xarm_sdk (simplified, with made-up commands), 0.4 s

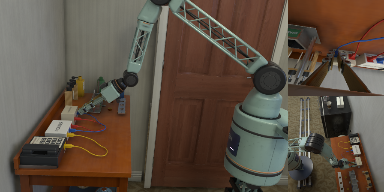R 945 -241 53, 78 0 -62, 0 100 0, 14. Camera 716 1160 652, -8 -94 -33, -100 6 8
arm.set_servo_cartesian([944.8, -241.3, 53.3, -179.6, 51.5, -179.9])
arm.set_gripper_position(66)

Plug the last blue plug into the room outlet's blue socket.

arm.set_servo_cartesian([944.6, -241.4, 53.3, -179.5, 51.6, -179.8])
arm.set_gripper_position(135)
